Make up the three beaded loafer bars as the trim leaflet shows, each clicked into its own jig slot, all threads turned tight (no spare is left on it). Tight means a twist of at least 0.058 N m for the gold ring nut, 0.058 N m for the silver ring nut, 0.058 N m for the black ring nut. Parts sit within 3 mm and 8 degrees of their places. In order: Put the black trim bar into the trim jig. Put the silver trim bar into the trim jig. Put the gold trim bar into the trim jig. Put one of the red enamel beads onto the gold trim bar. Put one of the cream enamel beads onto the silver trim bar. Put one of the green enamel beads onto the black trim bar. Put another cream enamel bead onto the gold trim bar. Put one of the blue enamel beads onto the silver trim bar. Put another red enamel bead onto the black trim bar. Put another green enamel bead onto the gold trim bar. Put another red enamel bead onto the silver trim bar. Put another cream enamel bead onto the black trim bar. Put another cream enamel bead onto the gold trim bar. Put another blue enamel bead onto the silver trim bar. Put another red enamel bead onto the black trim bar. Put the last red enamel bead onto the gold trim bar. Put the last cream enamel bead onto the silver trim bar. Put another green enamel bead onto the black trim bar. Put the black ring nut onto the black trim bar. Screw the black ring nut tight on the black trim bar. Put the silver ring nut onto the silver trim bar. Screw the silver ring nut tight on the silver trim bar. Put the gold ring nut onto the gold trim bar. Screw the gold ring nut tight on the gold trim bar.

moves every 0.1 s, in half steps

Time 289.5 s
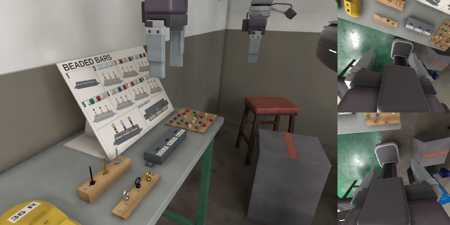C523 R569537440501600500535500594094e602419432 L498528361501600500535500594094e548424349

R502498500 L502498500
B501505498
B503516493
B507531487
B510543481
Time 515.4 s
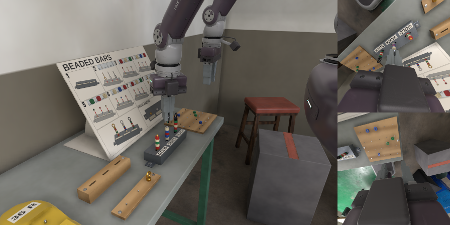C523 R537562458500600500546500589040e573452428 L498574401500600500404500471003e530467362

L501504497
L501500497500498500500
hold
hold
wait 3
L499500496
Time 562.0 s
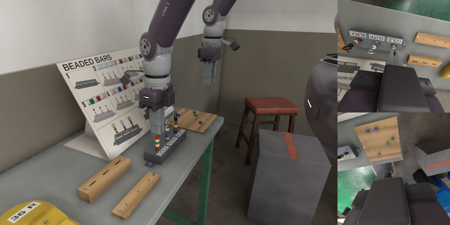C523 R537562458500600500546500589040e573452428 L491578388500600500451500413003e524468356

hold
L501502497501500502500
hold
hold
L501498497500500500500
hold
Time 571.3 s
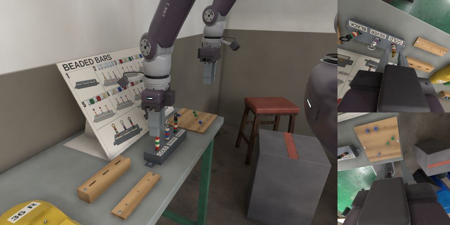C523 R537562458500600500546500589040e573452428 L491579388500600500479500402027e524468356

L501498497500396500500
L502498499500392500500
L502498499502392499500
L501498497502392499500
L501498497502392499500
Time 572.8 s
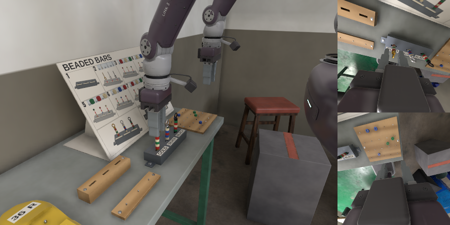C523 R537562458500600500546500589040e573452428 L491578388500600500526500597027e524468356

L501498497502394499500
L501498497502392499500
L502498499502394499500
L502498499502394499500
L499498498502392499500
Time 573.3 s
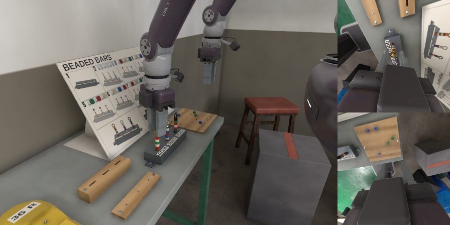C523 R537562458500600500546500589040e573452428 L491578388500600500431500572027e524468356

L499498498500392500500
L501498497500392500500
L501500497502392499500
L501500497502394499500
L502498499500394500500
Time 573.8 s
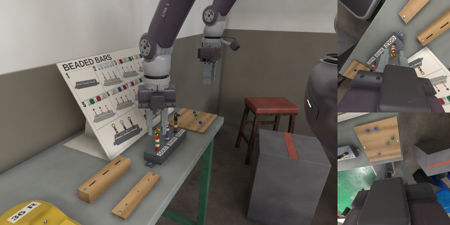C523 R537562458500600500546500589040e573452428 L491579387500600500402500478027e524468356

L502498499500410500500
L501498497500450500500
hold
hold
L501498497501500502473
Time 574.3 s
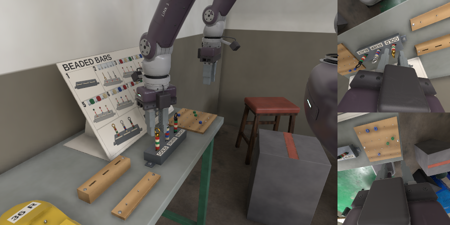C523 R537562458500600500546500589040e573452428 L491578388500600500414500448027e524468356

hold
hold
hold
L500498500502504499500
L500498500500536500500
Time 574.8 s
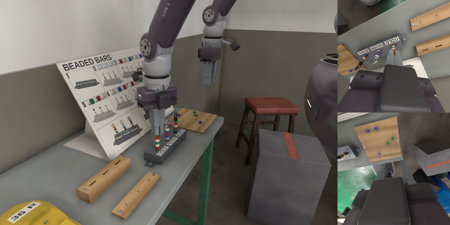C523 R537562458500600500546500589040e573452428 L491579387500600500412500452003e524468356

L500500500500576500500
L500500500501598502500
L500502500501602502500
L500502500500604500500
L500502500500602500500
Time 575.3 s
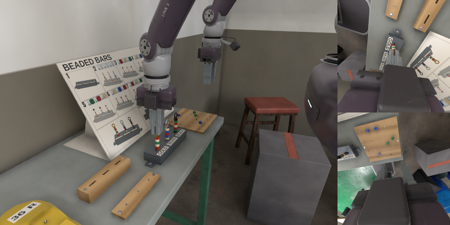C523 R537562458500600500546500589040e572452428 L491579387500600500409500541003e524468356

L500502500501604502500
L502502499499602503500
L502502499499602503500
L502502499500604500500
L502502499500604500500
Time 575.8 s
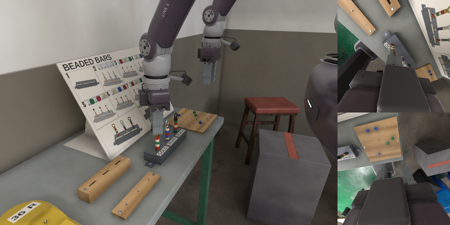C523 R537562458500600500546500589040e572452428 L491579388500600500483500598003e524468356

L501502497499604503500
L501502497499604503500
L501502497500602500500
L501502497500602500500
L501502497499602503500
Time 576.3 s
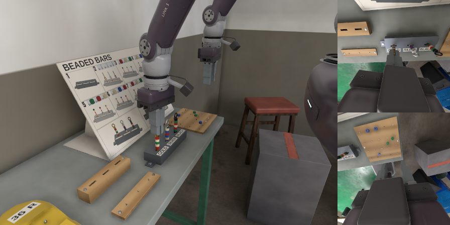C523 R537562458500600500546500589040e573452428 L491579388500600500572500569003e524468356

L501502497499602503500
L501500497498602501500
L501500497498594501500
L501500497500582500500
L501500496501568502500
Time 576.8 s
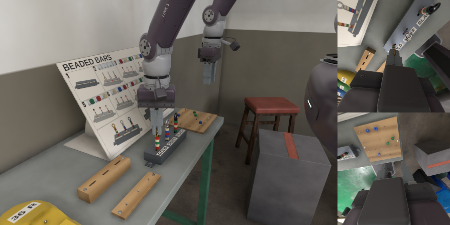C523 R537562458500600500546500589040e573452428 L491579388501600500600499491003e524468356

L501500496499556503500
L499500498498544501500
L499500496500536500500
L499500496501528502500
L499500498499522503500
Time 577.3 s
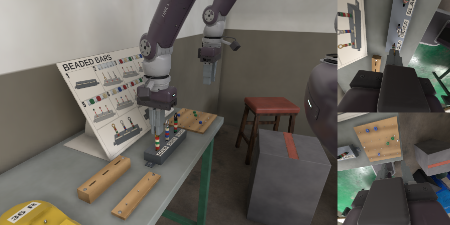C523 R537562458500600500546500589040e573452428 L491579388500600500590500456003e524468356

hold
L499500496501504502500
hold
hold
L501498497500500500500
hold
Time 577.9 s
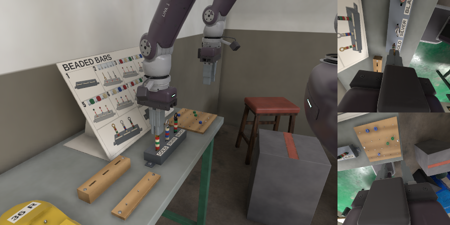C523 R537562458500600500546500589040e573452428 L491579388500600500588500452003e524468356

hold
hold
L501498497500500500512
hold
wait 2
L499496498
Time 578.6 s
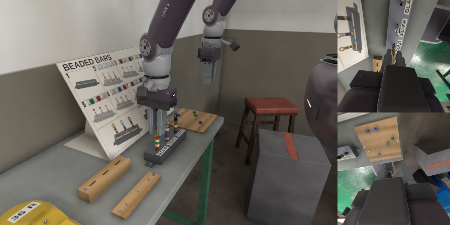C523 R537562458500600500546500589040e573452428 L491579388501600500588500452015e524468356

L499486498
L501476497
L503474497
L501482497
L501490497
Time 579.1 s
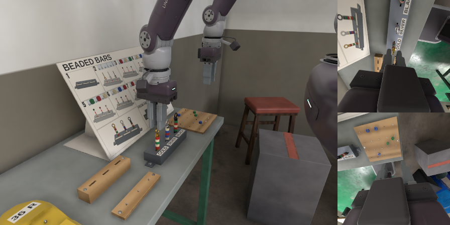C523 R537562458500600500546500589040e573452428 L491574388500600500588500452015e525465355

hold
hold
L501498497501500502485
hold
hold
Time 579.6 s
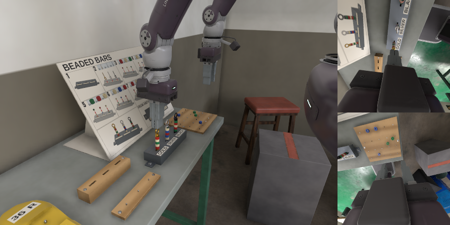C523 R537562458500600500546500589040e573452428 L491574387500600500588500452000e525464355

hold
L500500500
L500504500
L501510497
L501514497
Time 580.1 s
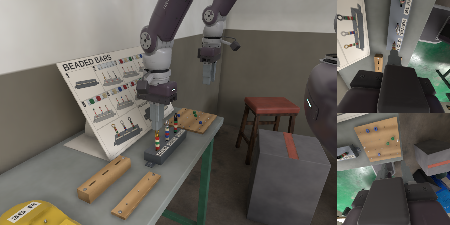C523 R537562458500600500546500589040e573452428 L491575388500600500588501452000e525465355

L501514497
L501516497
hold
L501508497
L501496497
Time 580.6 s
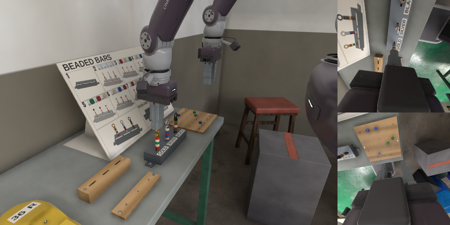C523 R537562458500600500546500589040e572452429 L491575388500600500588500452000e525465355

L501490497
L503490497500500500500
hold
hold
L499496498500496500540
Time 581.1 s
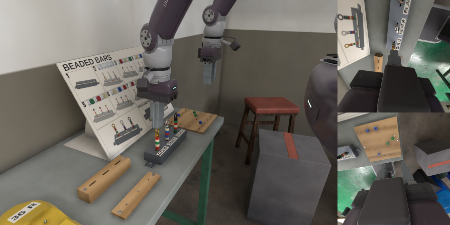C523 R537562458500600500546500589040e573452428 L491574387500600500588500453000e525464355

L499486498500482500540
L501470497500466500540
L504454492500450500527
L506442486500438500500
L507432470502430499500
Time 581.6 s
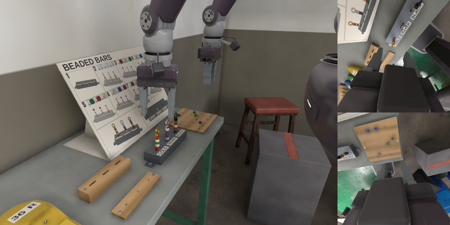C523 R537562458500600500546500589040e573452428 L492563386499600500600501494060e528458352

L511430455501424497500
L515444434499420498500
L519462422499418498500
L521480420499420498500
L517496427499426498500
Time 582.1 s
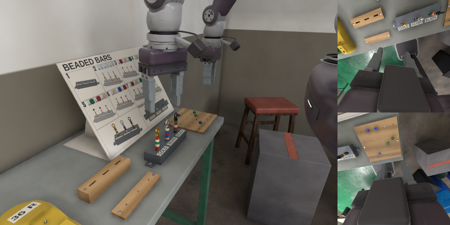C523 R537562458500600500546500589040e573452428 L496552368499600501577500564060e535445339

L512506446499434498500
L508514466499444498500
L505512484500462500500
L505508494498478501500
L501502497498490501500
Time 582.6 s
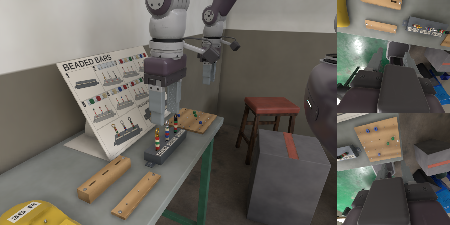C523 R537562458500600500546500589040e572452428 L497555362500600500546500589060e535444336

L501500497500498500500
hold
hold
hold
hold
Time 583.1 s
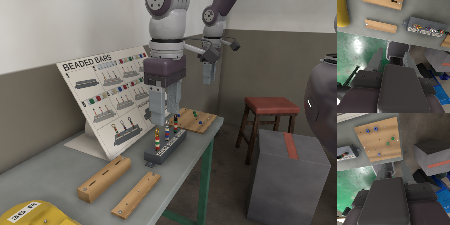C523 R537562458500600500546500589040e573452428 L497555361500600500546500589060e535444336

hold
hold
hold
hold
hold
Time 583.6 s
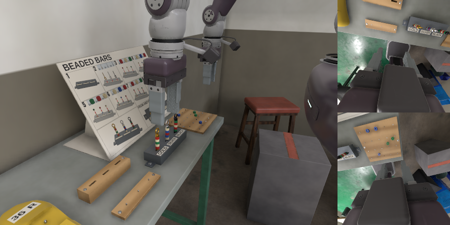C523 R537562458500600500546500589040e573452428 L497555362500600500546500589060e535444336

done
